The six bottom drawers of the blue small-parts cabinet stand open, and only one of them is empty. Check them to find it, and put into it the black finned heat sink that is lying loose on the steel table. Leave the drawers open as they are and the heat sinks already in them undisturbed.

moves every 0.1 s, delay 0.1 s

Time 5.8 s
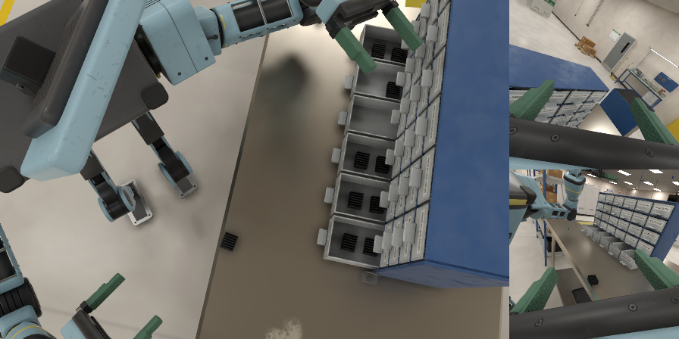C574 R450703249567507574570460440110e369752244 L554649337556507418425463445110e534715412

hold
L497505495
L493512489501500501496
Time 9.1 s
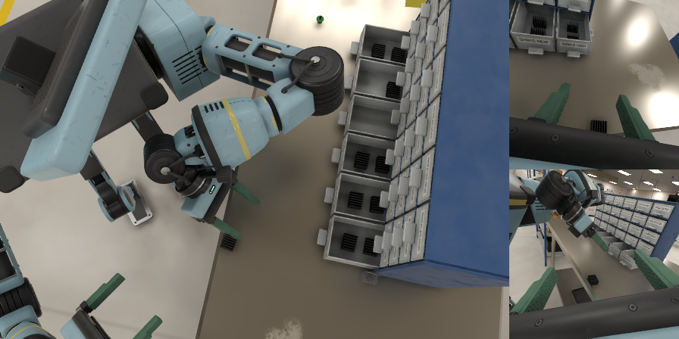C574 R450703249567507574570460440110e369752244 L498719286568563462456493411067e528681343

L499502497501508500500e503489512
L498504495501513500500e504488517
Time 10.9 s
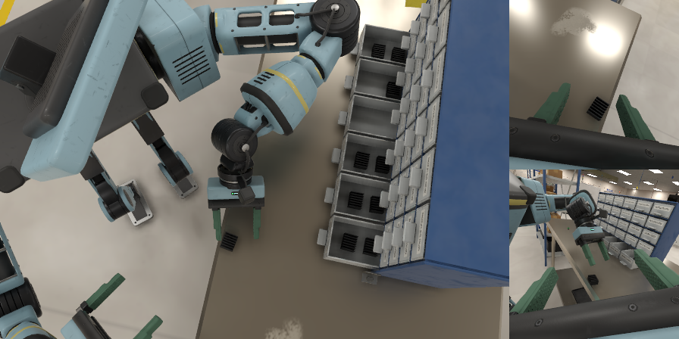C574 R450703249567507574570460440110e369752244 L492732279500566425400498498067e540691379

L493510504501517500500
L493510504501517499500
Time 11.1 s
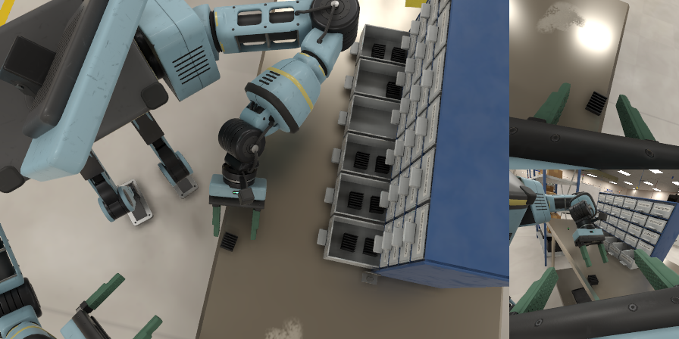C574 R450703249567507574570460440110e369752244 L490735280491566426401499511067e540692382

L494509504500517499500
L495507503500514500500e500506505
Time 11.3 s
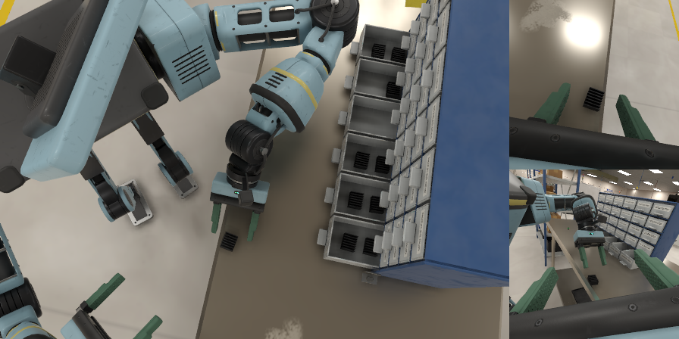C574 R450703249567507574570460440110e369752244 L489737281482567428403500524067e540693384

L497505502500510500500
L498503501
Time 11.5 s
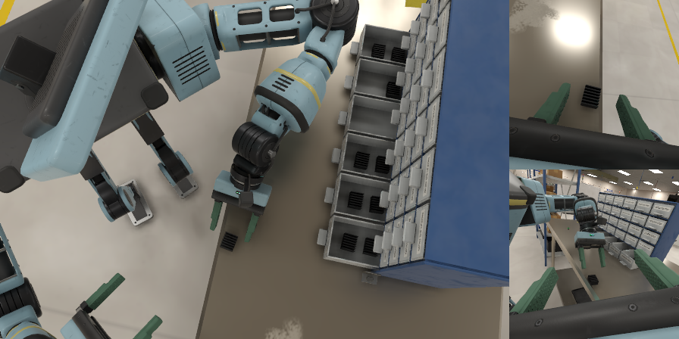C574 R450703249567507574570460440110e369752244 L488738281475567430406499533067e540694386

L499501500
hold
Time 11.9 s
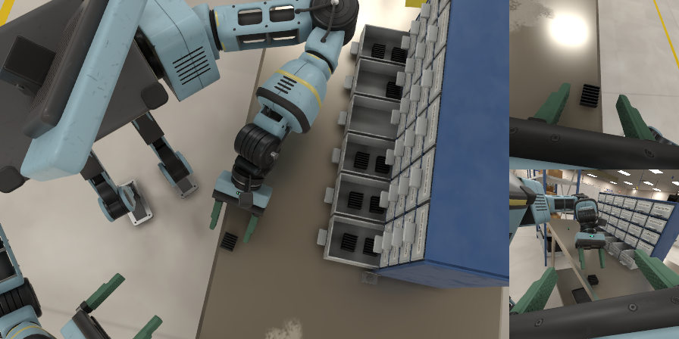C574 R450703249567507574570460440110e369752244 L488739281474567431406500535067e540694386

L498515491
L498519489
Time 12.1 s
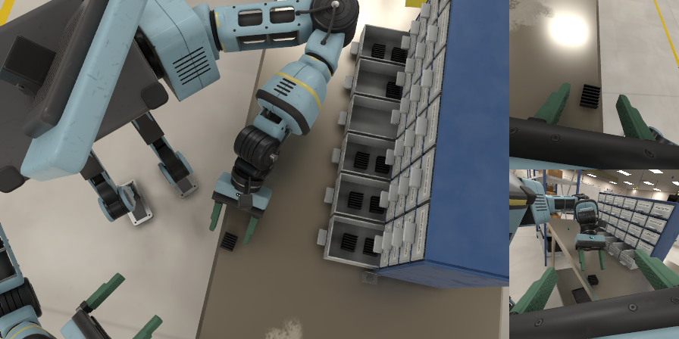C574 R450703249567507574570460440110e369752244 L487741280474567431406500535067e540695385

L498518491
L497513494
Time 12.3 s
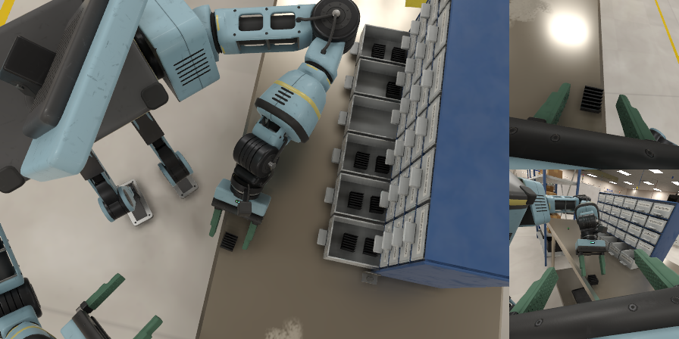C574 R450703249567507574570460440110e369752244 L487745277474567431406500535067e541696382

L498509496
L499505497
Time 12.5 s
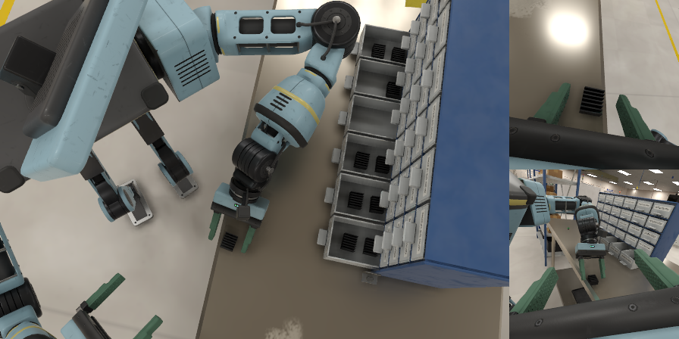C574 R450703249567507574570460440110e369752244 L486748276474567431406500535067e541697379

hold
hold
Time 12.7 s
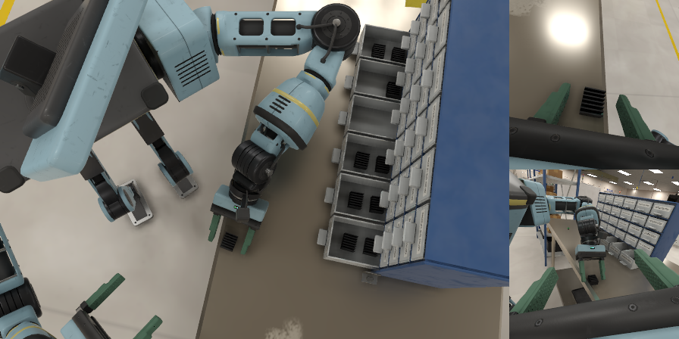C574 R450703249567507574570460440110e369752244 L486749276474567431406500535067e541697378

hold
L500500500500501500460
L500500500500501500460
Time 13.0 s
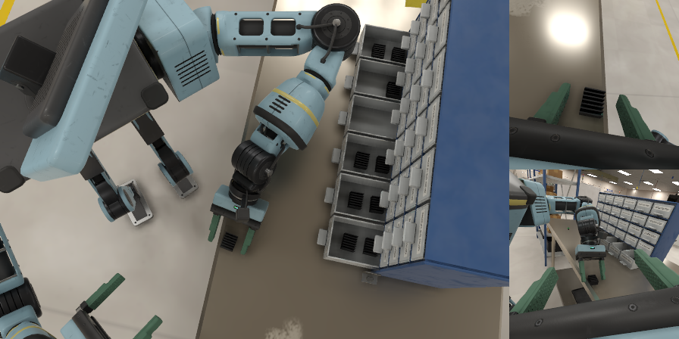C574 R450703249567507574570460440110e369752244 L486748276474567431407500536067e541697378

L500500500500500500461
hold
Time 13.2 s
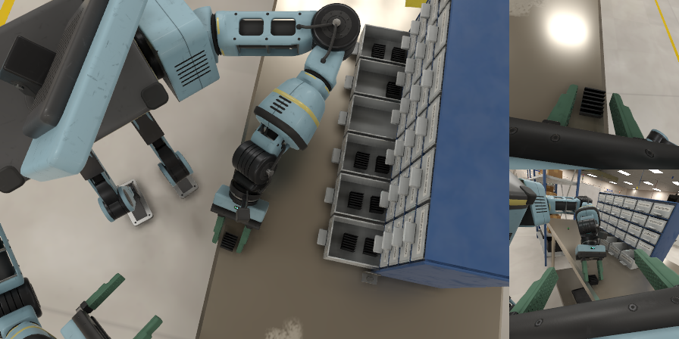C574 R450703249567507574570460440110e369752244 L486748276473567431407500536040e541697378

hold
hold
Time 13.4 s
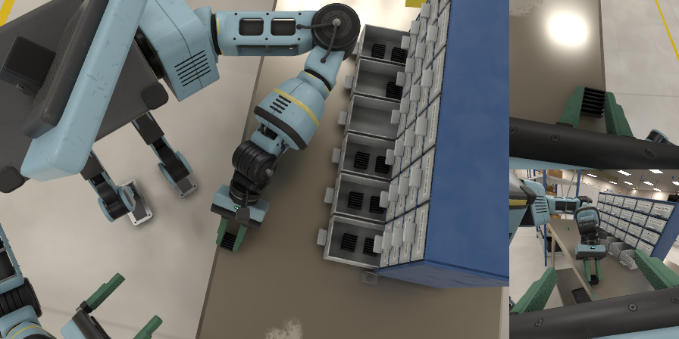C574 R450703249567507574570460440110e369752244 L486748276473567431407500536029e541697378

L502494502
L504485505
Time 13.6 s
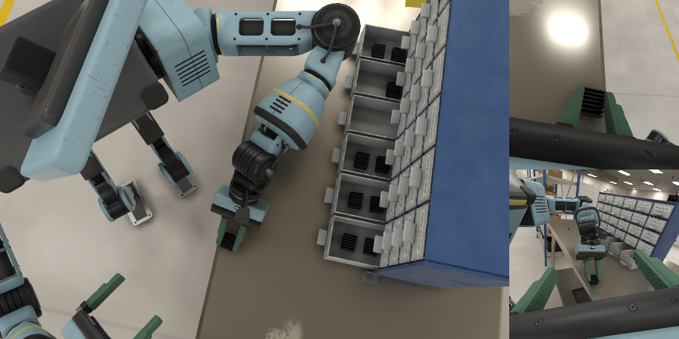C574 R450703249567507574570460440110e369752244 L486748276473567431407500536029e541697378

L510477512500497500490
L519474521500492500500
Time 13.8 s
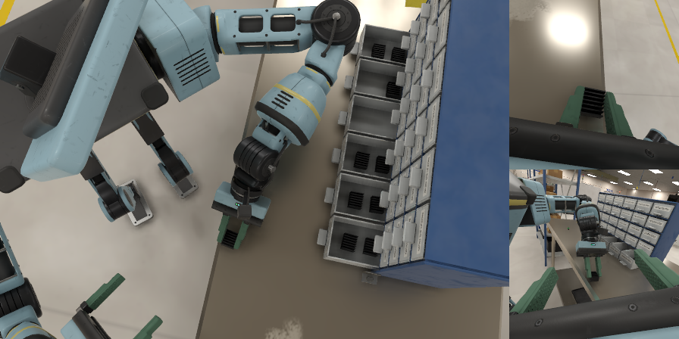C574 R450703249567507574570460440110e369752244 L487744277474567431406500535029e541695380

L525477527500487500500
L529482527500484500500
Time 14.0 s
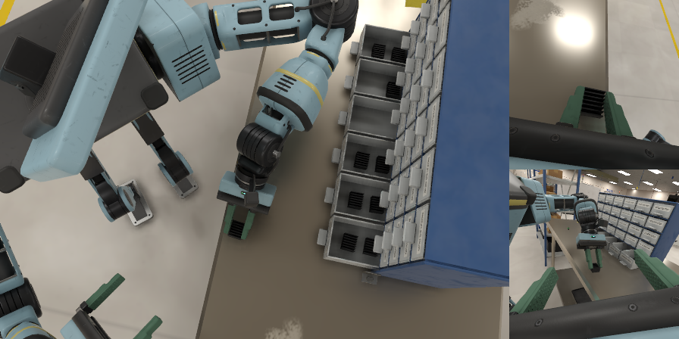C574 R450703249567506574570460440110e369752244 L492738283479567429404500528029e540694388

L532485524500482500500
L533488522501482500500
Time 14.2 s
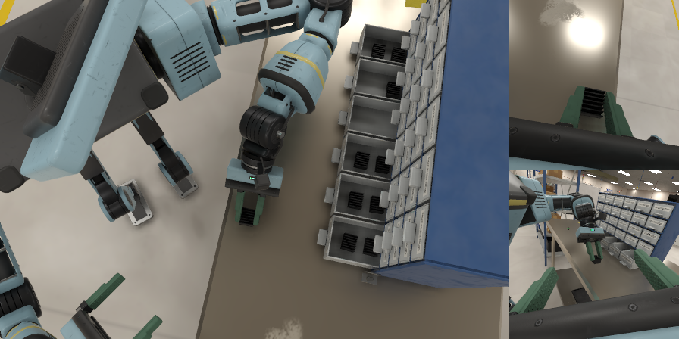C574 R450703249567507574570460440110e369752244 L499735289488567426401500515029e539695397

L533489521501482500500
L534490521500481500500
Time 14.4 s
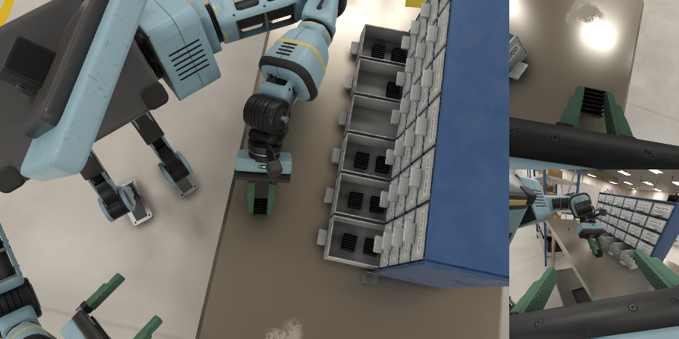C574 R450703249567506574570460440110e369752244 L506732294498567426400499502029e537696404

L534491521500481499500
L534491520500482499500
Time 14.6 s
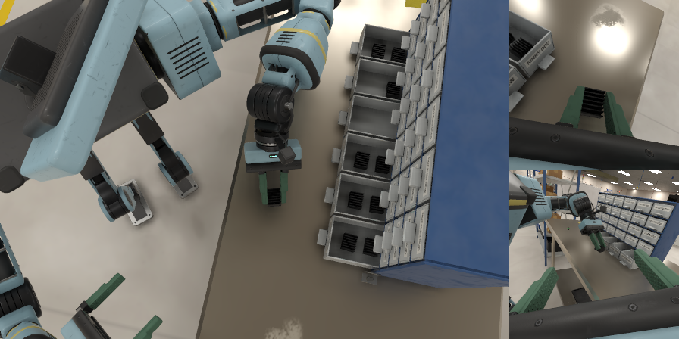C574 R450703249567507574570460440110e369752244 L514730299509567426401499487029e535698410

L534492521500482500500
L533492522500481500500
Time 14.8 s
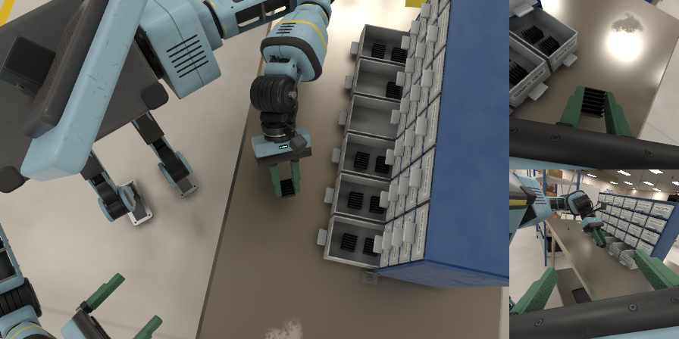C574 R450703249567507574570460440110e369752244 L521728303519567428403500474029e533701415

L532493523501481500500
L530495524501481499500
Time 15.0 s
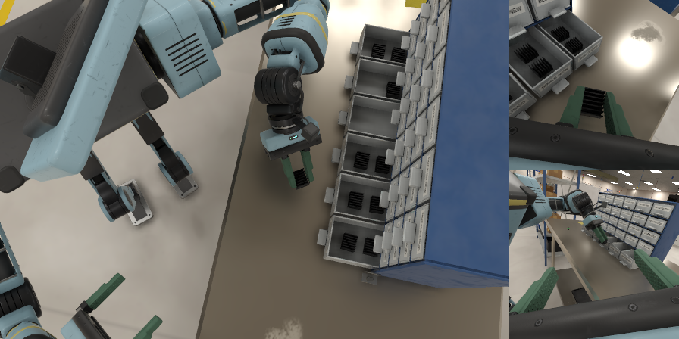C574 R450703249567507574570460440110e369752244 L528726308529567432408499460029e531703419

L529496525500482499500
L527497526500482500500
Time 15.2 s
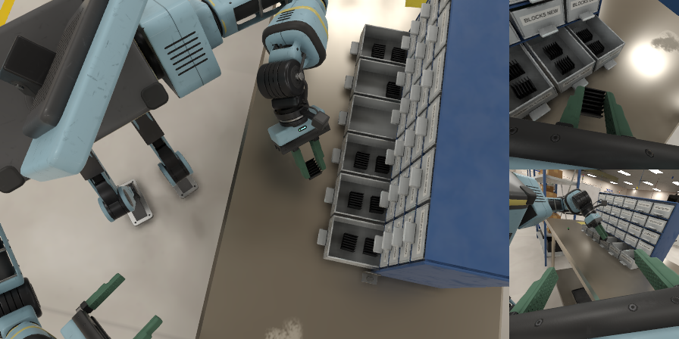C574 R450703249567507574570460440110e369752244 L534725314539567437415500448029e530705421

L526498527500481500500e494505510
L524499527500481500500e494503510
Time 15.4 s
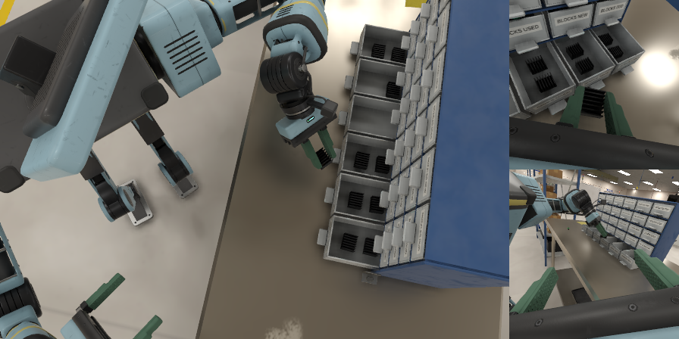C574 R450703249567507574570460440110e369752244 L540725320547567442423499436029e528708424

L523501527501482500500
L522502528501482499500
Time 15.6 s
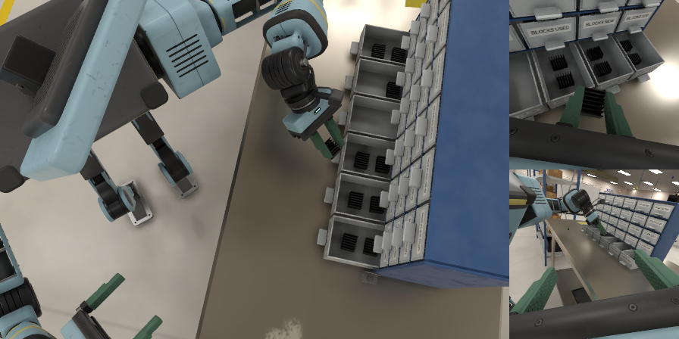C574 R450703249567507574570460440110e369752244 L545725326555567450433499426029e527708427

L521503527500482499500
L521504527500481500500
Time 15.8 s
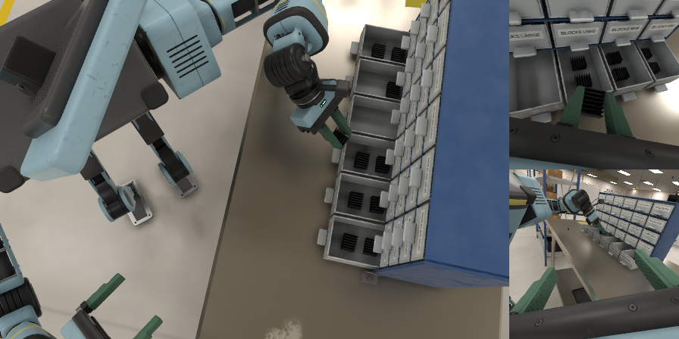C574 R450703249567507574570460440110e369752244 L550725332561567458443500418029e525710428

L523504526500481500500
L525505525500482500500
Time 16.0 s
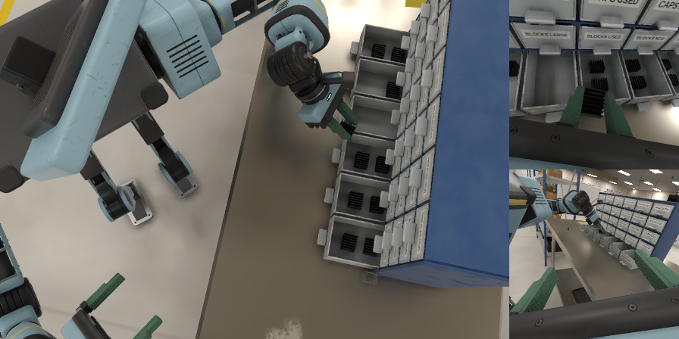C574 R450703249567507574570460440110e369752244 L555726338567567467456500410029e524711430

L528505522500483500500
L530505518500486500500
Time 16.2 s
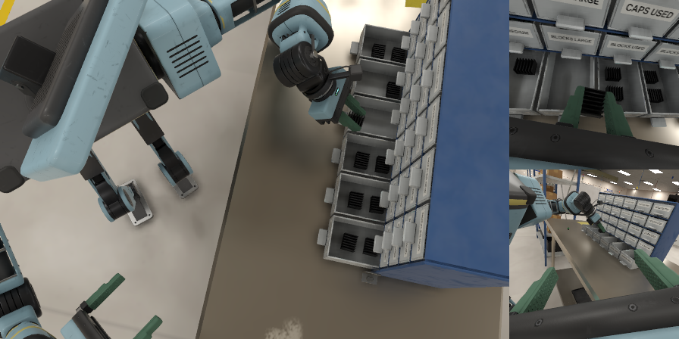C574 R450703249567507574570460440110e369752244 L561727344570567476468500405029e523712431

L528505512500491500500
L523504506
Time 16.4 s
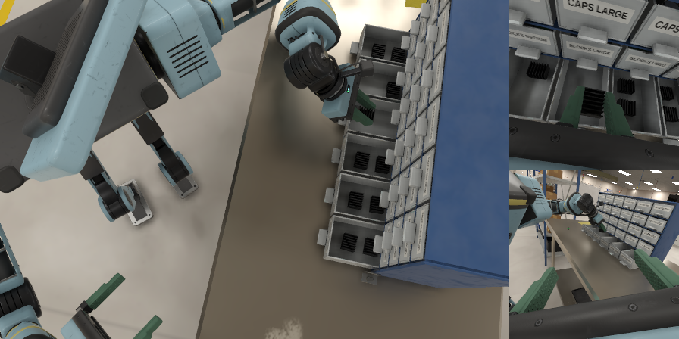C574 R450703249567507574570460440110e369752244 L567728348572567483478500403029e523712431

L514502502
L506501501
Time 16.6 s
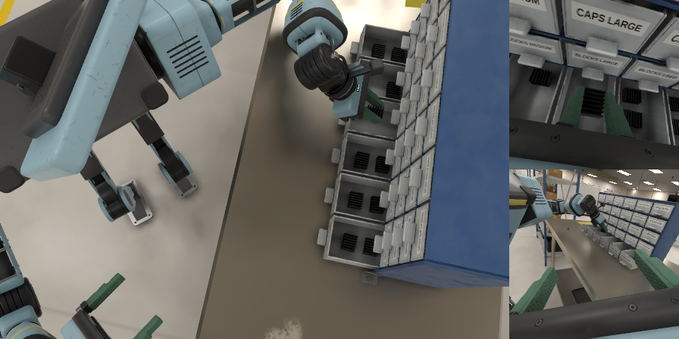C574 R450703249567507574570460440110e369752244 L572729349572567484479500402029e523712431

hold
hold
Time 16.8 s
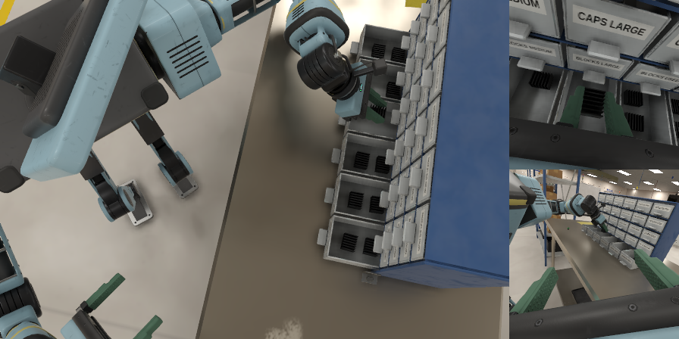C574 R450703249567507574570460440110e369752244 L573729349572567484479500402029e523712431

L501510500
L502520501e496499505
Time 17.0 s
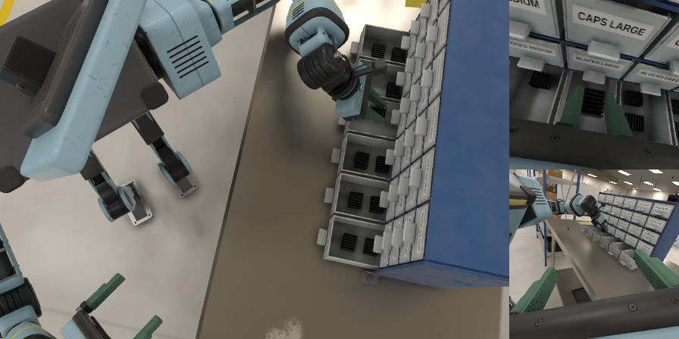C574 R450703249567507574570460440110e369752244 L573730349573567484479500402029e523712431

L503525501
L502526501500499500500
